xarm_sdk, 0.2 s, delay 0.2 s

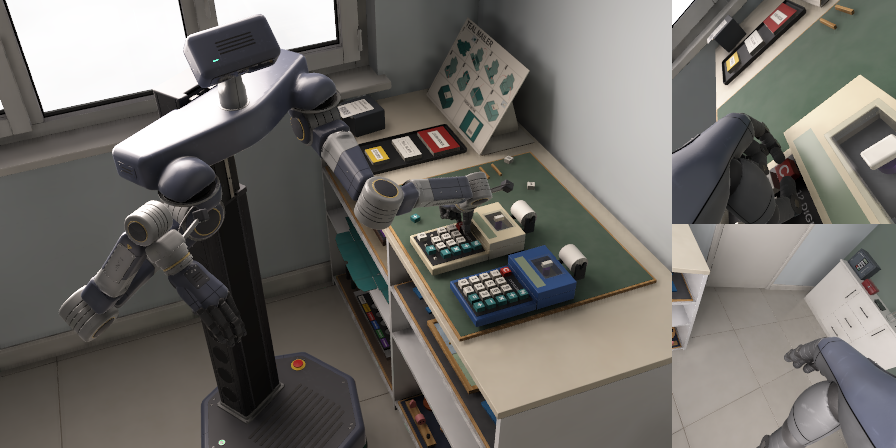R 277 -365 319, 1 0 -100, 100 1 1, 96, tips 15 -12 123, 21 106 124, 4 106 125, -13 107 122, -28 104 102. L 364 434 45, 0 0 -100, 81 -59 0, 8, tips 18 -30 107, 18 -62 108, 6 -45 63, -10 -42 56, -22 -42 51. Base. Camera 1175 -1051 1406, -50 60 -62, 80 60 -7
right.set_servo_cartesian([276.9, -365.0, 319.2, 179.7, -0.1, 90.4])
right.set_gripper_position(850)
right.move_thumb(14.9, -12.0, 123.1)
right.move_index(21.1, 105.7, 124.2)
right.move_middle(3.9, 106.3, 125.3)
right.move_ring(-12.5, 106.7, 121.6)
right.move_little(-28.1, 104.4, 102.2)
left.set_servo_cartesian([364.5, 433.6, 45.4, 179.7, 0.0, 53.8])
left.set_gripper_position(72)
left.move_thumb(18.2, -30.1, 107.0)
left.move_index(17.8, -61.5, 108.2)
left.move_middle(6.5, -44.8, 62.8)
left.move_ring(-10.1, -42.4, 56.0)
left.move_little(-21.7, -41.6, 51.2)
base.move(0.0, 0.0, 0.0)

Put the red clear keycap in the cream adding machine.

right.set_servo_cartesian([277.0, -365.0, 319.2, 179.7, 0.0, 90.4])
left.set_servo_cartesian([364.0, 433.5, 54.1, 179.7, 0.0, 53.9])
left.set_gripper_position(131)
left.move_thumb(17.7, -24.4, 108.2)
left.move_index(16.8, -66.8, 107.6)
left.move_middle(6.5, -44.8, 62.7)
left.move_ring(-10.6, -42.0, 56.4)
left.move_little(-21.3, -41.6, 51.2)
base.move(0.2, -0.1, 0.0)
